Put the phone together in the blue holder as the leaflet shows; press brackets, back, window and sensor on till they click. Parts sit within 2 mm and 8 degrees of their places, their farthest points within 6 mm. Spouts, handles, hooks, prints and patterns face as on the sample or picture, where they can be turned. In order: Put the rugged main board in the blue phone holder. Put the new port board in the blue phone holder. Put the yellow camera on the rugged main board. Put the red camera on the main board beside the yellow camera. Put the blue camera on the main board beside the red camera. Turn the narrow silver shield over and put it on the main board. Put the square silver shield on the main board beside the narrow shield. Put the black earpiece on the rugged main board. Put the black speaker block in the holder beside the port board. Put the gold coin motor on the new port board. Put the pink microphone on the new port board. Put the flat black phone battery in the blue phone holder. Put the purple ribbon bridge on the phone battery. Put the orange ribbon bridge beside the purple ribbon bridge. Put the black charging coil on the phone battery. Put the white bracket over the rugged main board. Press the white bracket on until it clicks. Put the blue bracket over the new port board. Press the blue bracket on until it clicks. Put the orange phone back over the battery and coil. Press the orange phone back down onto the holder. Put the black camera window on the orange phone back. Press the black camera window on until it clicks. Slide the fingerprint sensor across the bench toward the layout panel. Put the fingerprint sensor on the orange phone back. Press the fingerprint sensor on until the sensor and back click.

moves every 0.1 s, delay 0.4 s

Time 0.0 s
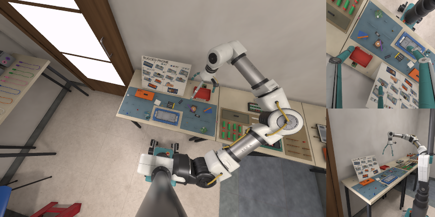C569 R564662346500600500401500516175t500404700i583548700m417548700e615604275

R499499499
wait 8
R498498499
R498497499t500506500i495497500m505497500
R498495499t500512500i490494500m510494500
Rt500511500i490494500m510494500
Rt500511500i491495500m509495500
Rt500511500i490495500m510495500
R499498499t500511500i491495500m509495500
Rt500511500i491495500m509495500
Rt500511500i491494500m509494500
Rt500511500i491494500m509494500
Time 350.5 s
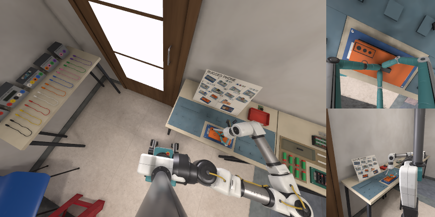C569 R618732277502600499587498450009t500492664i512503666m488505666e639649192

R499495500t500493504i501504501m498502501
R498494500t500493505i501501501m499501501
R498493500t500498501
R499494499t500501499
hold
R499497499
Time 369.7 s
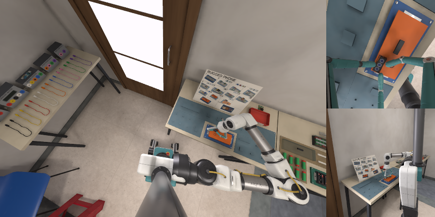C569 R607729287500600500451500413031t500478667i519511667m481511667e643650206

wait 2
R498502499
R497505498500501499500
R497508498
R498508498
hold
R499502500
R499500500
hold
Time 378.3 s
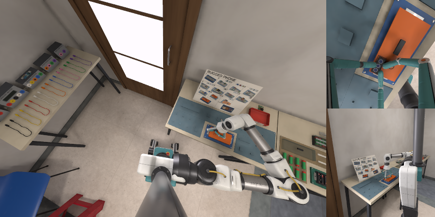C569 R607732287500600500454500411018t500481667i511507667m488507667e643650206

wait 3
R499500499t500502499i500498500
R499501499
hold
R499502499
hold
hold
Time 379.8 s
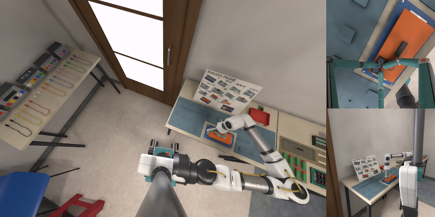C569 R607732287500600500458500409018t500481666i511507667m488508667e643650206

Rt500498500i502501500m498501500
Rt500497500i503501500m497501500
Rt500496501i503501500m497502500
Rt500495501i503501500
hold
Rt500499500i503502500m497501500
Rt500502500i504502500m497501500
R498497499t500503501
R498495499t500502501
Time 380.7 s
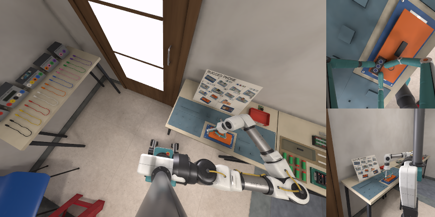C569 R607733287500600500458500409026t500477666i514509667m484510667e643650206

R498493499
R499492500
R499493500
hold
hold
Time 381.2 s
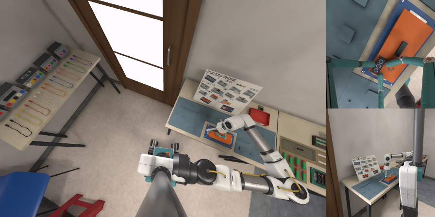C569 R607732287500600500458500409031t500478667i519511667m481511667e643650206

hold
hold
hold
R500499502t500505500i496497500m504497500
R501499504
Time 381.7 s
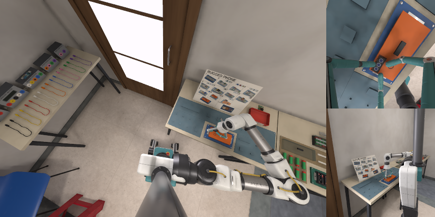C569 R607730287500600500458500409031t500478667i519511667m481511667e643650206

Rt500505500i496498500m504498500
Rt500505500i496498500m504498500
Rt500505500i496498500m504498500
Rt500505500i496498500m504498500
Rt500505500i496498500m504498500
Rt500505500i496498500m504498500
R499502500t500505500i496497500m504498500
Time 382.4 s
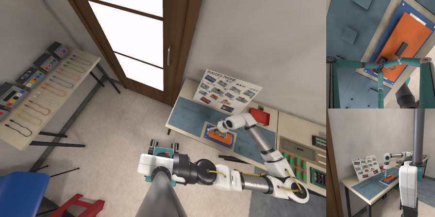C569 R608730288500600500458500409016t500486667i513508667m487507667e643650207

R499507499t500505500i496497500m504498500
R499511499t500504500i496497500m504497500
R499513499i496497500m504497500
R499514499t500502499i497498498m502498498
R499517499t500505497i494496496m506496496
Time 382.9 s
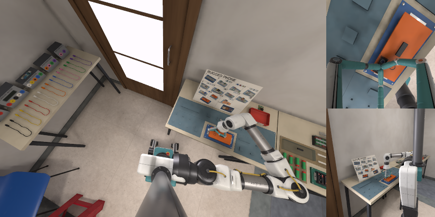C569 R608731288500600500458500409001t500495668i507504667m493504667e643650207

R499516499t500508497i491494495m509494495
R499515498t500507498m509494496
hold
hold
R499509498t500506499i492495498m508494498
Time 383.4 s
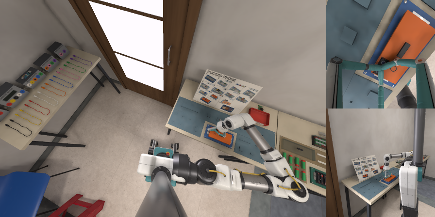C569 R609733289500600500458500409000t500497664i506504665m495504665e644650208

R499503498t500498501i498498500m501498500
R499497498t500484504i511506503m489505503
R499490498t500476504i519511504m480510503
R499485497t500477504i520511503m480511503
R498484497t500485502i514508502m486508502
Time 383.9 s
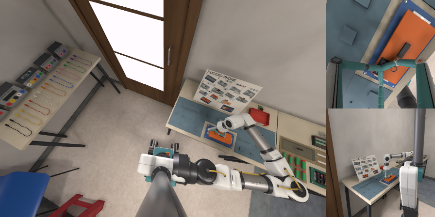C569 R609733289500600500458500409000t500497663i505504664m495504664e645650208

R497487497t500495500i504502500m496503500
Rt500499500m501500500
Rt500501500m502499500
Rt500501500i499499500
hold
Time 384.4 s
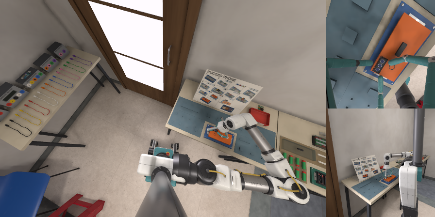C569 R608729288500600500458500409049t500469668i527516668m473515668e643650207

hold
R499499499
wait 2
R498499499
R497499500 B499499500
R496499501 B499498500
R495499502 B498496500
R494499503 B498495500
R493499504 B497493500
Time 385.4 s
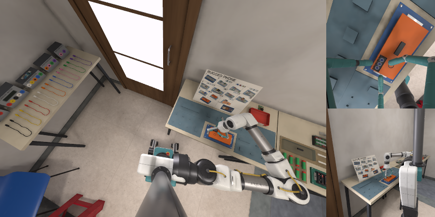C569 R608728287500600500458500409046t500470667i526515667m475515667e643650206

R491499505 B497492500
R490499506 B496492500
R489499507 B495491500
R486499508 B495490500
R485499508 B495489500
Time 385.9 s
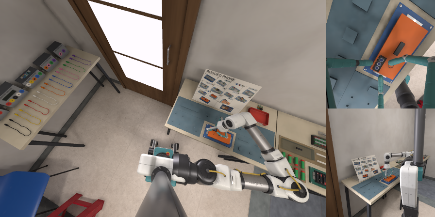C569 R606728288500600500458500409046t500470667i526515667m475515667e644650208

R485499509 B494488500
R484499510 B493487500
R483498510 B493487500
R482499511 B494486499
R481499512 B493486499
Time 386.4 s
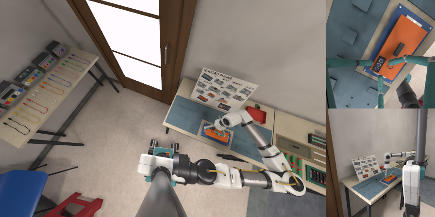C569 R602728292500600500458500409046t500470667i526515667m475515667e645651214

R481499512 B493485500
R481498511 B493485500
R481498512 B493485500
R481499512 B492485500
R480499512 B492485500
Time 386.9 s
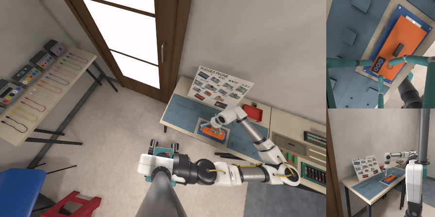C569 R596728296500600500458500409046t500470667i526515667m475515667e645653222

R480499512e497500524 B493485500
R481499512e497501522 B493485500
R481499512 B493485500
R482499511 B493486500
R483499511 B494487500
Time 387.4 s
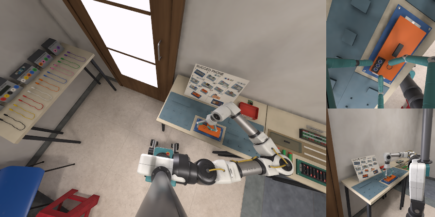C569 R588728301500600500458500409046t500470667i526515667m475515667e645656233

R483499510 B494487500
R483498509 B494488500
R484498508 B494489500
R485498508 B495490499
R486499508 B495490499
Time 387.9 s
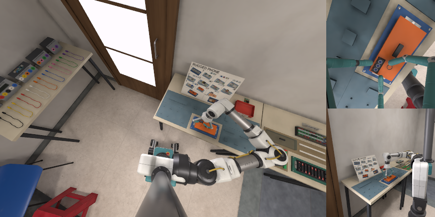C569 R581729306500600500458500409046t500470667i526514667m475515667e643657243

R488499507 B496491500
R490499506 B497493500
R491499505 B497494500
R492499504 B497495500
R493498503 B498496500
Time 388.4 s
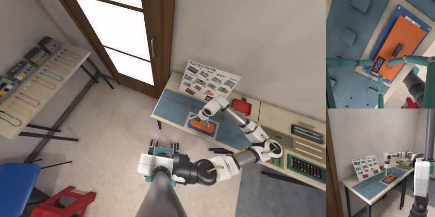C569 R576728310500600500458500409046t500470667i526514667m475515667e641658250

R495499502 B499497500
hold
hold
hold
R499492499t500505500i496498500m504497500
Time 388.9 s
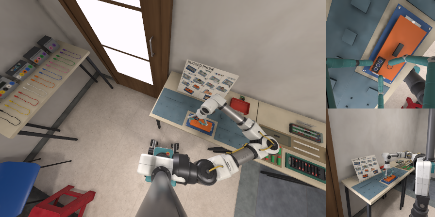C569 R572728312500600500458500409046t500470667i526514667m475515667e639659255

R499485499
R499480499t500505500i496498500m504498500
R499481499t500505500i496498500m504498500
R499486499t500501500i499500500m501500500
Rt500506497i492496497m508495497
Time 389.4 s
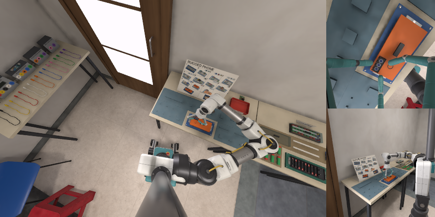C569 R572728312500600500458500409043t500472667i525514667m476514667e639659255

Rt500501500i498499500m502499500
Rt500505498i495497498m505497498
Rt500498502i502501502m498502502
hold
Rt500506506i492495505m508495505
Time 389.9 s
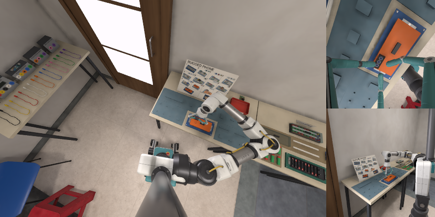C569 R572722312500600500458500409029t500479667i518511666m482510667e639657256

Rt500506506i487492496m508495505
Rt500506506i485491490m508495505
Rt500507505i485491489m508495504
Rt500507505i486492488m508495504
Rt500507504i487493487m508495503
Rt500507504i488493486m503498504
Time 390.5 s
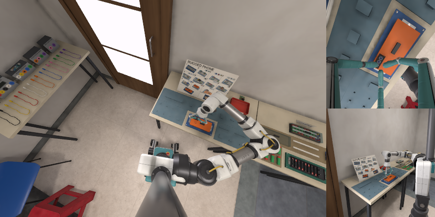C569 R572722312500600500458500409011t500486672i509505668m490506671e639657256

Rt500507504i489494488m500499505
Rt500503505i490494490m498500506
Rt500499506i491495492m497499506
Rt500495506i491495492m496500506
Rt500493506i492495492m495501506
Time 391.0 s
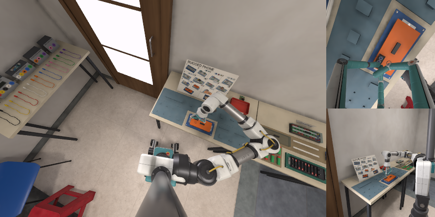C569 R572722312500600500458500409004t500493681i486492647m498502680e639657256

Rt500492506i492495492m494503506
Rt500491505i492495491m494504505
Rt500507503i494497493m507496503
Rt500507503m508496503
Rt500506502m504497503
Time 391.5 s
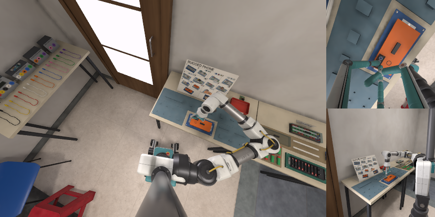C569 R572722312500600500458500409023t500490692i471483632m492504690e639657256

Rm498501503
Rm498501502
hold
hold
hold
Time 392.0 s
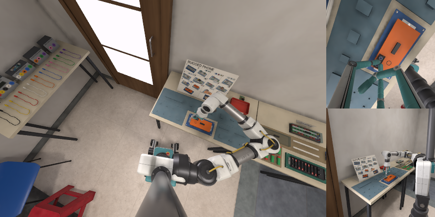C569 R572722312500600500458500409027t500491699i462479623m494503698e639657255

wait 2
R499492500
R501485501
R513483507503503501500
R527487514505505503500
R545493523508509504500
R557497529510511505500
R565500533512513506500
R569500535513513506500
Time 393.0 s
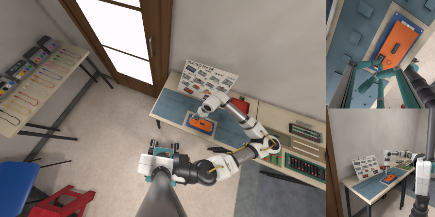C569 R573719313500600501458500409028t500491699i462479623m492504699e640656255

R570501535513513506500
R570501536513513506500
R570502536512513506500
R570501536512513507500
R570501535512513508500
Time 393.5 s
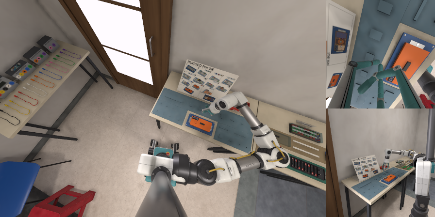C569 R595718325493599514444508417028t500491699i462479622m492504699e644655239

R570501535512513509500
R569502535512513509500
R569502536512513509500e499505510
R567502538512513509500e498507518
R565501541511512509500
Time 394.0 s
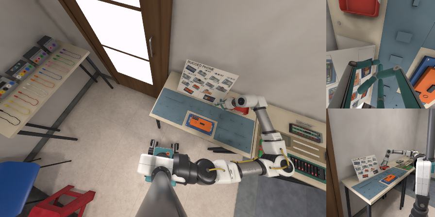C569 R622719341487594531430513430028t500491699i462479622m492504699e645655230

R555500548508509506500
R542502554
R526508549
R513515538
R504517524
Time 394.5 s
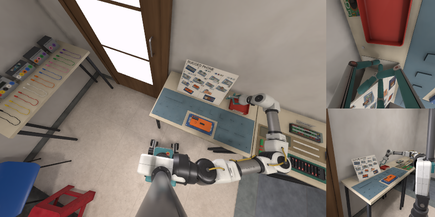C569 R650719357481586547417512445028t500491699i462479622m493504699e644657235

R499515515
hold
R497504503
hold
hold
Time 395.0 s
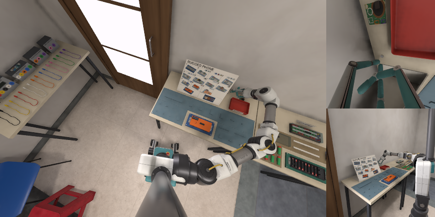C569 R662723375481584551415511449028t500491699i462479622m493504699e638662255

hold
hold
hold
hold
hold
hold
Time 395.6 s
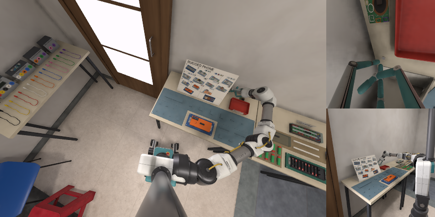C569 R662726377481584552414512450028t500491699i462479622m493504699e637664257

R498497498
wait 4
R497502502
R496506506501500500500
R494510510
R494512511
R494511510
R495510506
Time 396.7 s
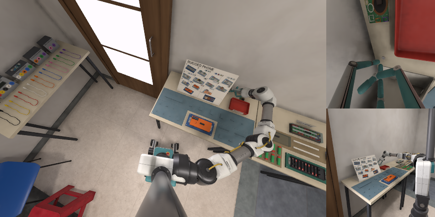C569 R661726377481584552414512450028t500491699i462479622m493504699e637664257

R496509503
R497508501
R498505500
hold
R498499497498500499500
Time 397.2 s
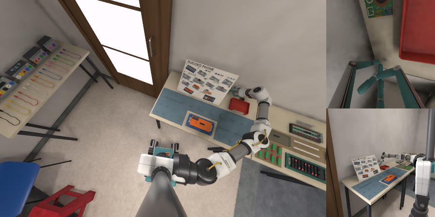C569 R660731381481583552414512450028t500491699i462479622m493504699e635666261

R498498494495500497500t500500501
R498497490492500495500
R498497486489501494500t500501501
R498497484487504495500
R498497485486508496500t500502500
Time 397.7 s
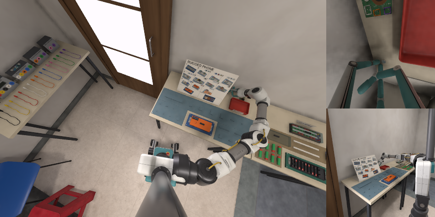C569 R660734382482584551414512450028t500491699i462479622m493504699e635667262

R498497488485517501500t500502499
R498497491485526505500
R498497494486530508500t500500498
R497497495488529508500t500497499
R496497493491521506500t500495500
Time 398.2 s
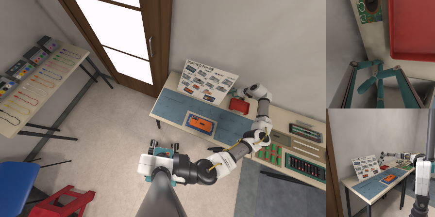C569 R660733376489592539413510452027t500492700i462479622m493504699e635663263

R495497491494513503500t500498501
R495497490494506502500t500500502
R496498491493502503500t500503502
R497498494490500505500t500503502
R497499495486499506500t500503501
